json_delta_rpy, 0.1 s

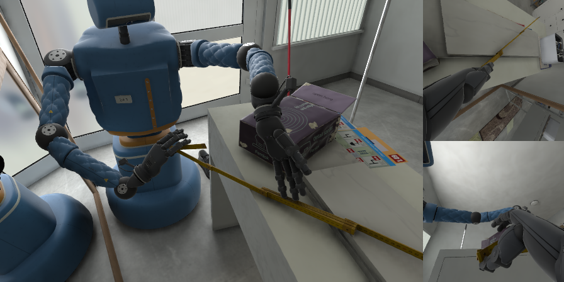R 547 125 744, -51 86 -8, 34 28 90, 79, tips 17 -1 123, 28 94 125, 6 94 125, -17 94 121. L 908 283 878, 74 -63 -23, -27 -59 76, 27, tips 58 -103 74, 33 -140 100, 6 -152 101, -22 -144 98. Camera 1303 61 1264, -80 19 -57, 25 97 -2

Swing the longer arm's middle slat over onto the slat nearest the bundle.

{"right": {"position": {"x": 2.0, "y": 0.8, "z": -0.8}, "rotation": {"roll": -0.5, "pitch": 3.1, "yaw": 0.6}, "grip": 0.81}, "left": {"grip": 0.27}}
